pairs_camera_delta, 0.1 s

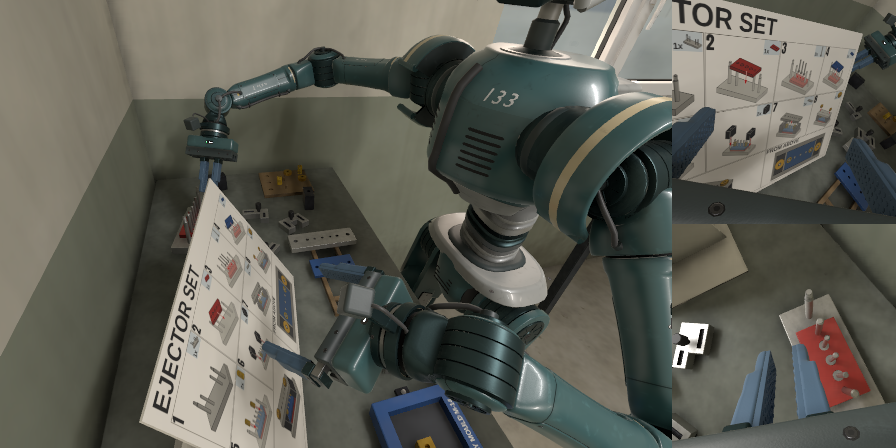R -311 -88 833, -11 99 -1, -99 -11 2, 16. L -39 103 419, -75 -5 66, 51 -68 53, 110. Base. Camera 1424, 7 -81 -58

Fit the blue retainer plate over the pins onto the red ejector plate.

R: position x=+52 y=+15 z=-12 rotation rx=-0.2 ry=-1.9 rz=-1.7 grip=+8 | L: position x=+0 y=+0 z=+0 | base forward=+0 left=+0 turn_left=+0.0
